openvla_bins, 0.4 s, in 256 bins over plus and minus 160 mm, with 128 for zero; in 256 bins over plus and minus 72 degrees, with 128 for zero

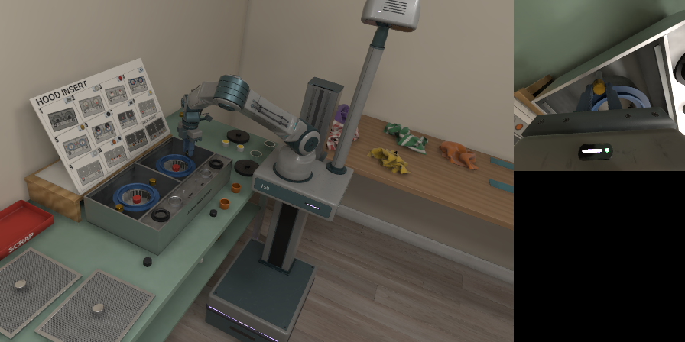R -292 -84 1650, -17 82 55, 68 50 -54, 24. Base. Camera 1834, 16 -82 -56

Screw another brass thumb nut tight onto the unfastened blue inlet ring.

128 128 128 126 137 134 0 128 128 128
